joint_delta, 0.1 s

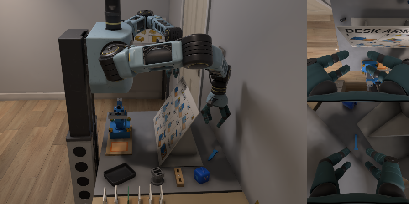R joints 109 25 -127 96 -73 61 97, 476 -111 987, -1 0 -100, -80 60 1, 35, tips 19 -26 131, 19 25 131, -19 26 131, -19 -26 131. L joints 108 67 -106 140 -85 85 -19, 324 199 1070, 0 0 -100, 0 -100 0, 34, tips 18 25 109, 19 -25 110, -19 -25 110, -19 25 109. Torso joints 793. Base. Camera 134 -1141 1572, 7 90 -43, 100 -7 2

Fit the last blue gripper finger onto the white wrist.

R384470493426426443506499i500500500m500500500r500500500 L500500500499501500500501t500500499i500500500m500501500r500500500 B500500500
